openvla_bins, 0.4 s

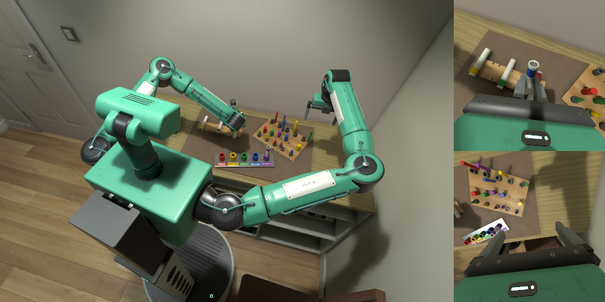R 403 -136 1046, 1 60 80, 96 21 -17, 110. L 33 -156 1280, -3 -12 99, 100 8 4, 17. Base. Camera 1044, -1 -60 -80

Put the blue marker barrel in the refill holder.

128 128 128 128 128 128 255 141 139 115 168 164 151 30 128 128 128
